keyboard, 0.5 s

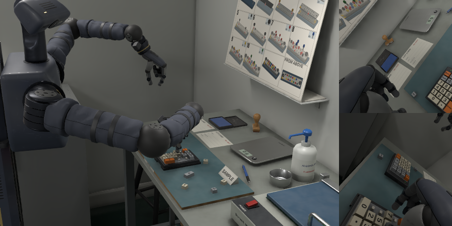R 27 730 1527, -4 99 11, -30 -12 94, 14, tips 15 26 124, 15 66 125, 6 44 74, -10 40 66, -21 39 59. L -56 572 1818, -9 100 0, -100 -9 -2, 11, tips 15 -28 125, 15 -65 126, 6 -44 74, -10 -40 66, -21 -39 59. Base. Camera 793, 0 36 93, 100 -1 0

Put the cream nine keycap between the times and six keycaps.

R> d95 f16 s22 k9 e21 l1 x3 thumb 0 2 0 index 0 -1 0 middle 0 0 1 ring -1 0 0 little -1 0 1 L> x1
